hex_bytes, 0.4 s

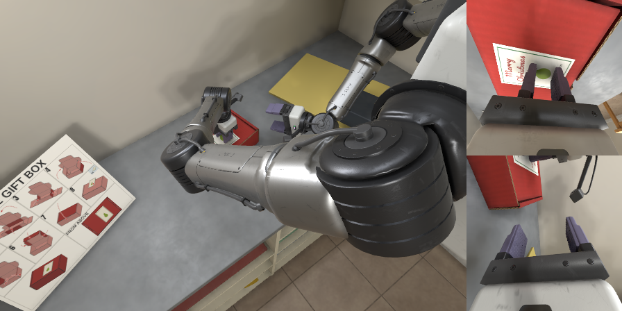R 73 748 638, -86 23 46, -20 -97 10, 70. L -97 789 608, 0 100 0, 70 0 -72, 28. Base. Camera 880, -7 83 55, 100 8 0

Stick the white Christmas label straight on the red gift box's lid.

70B8237A17FC7888174188007FD851800800800B2F800800800
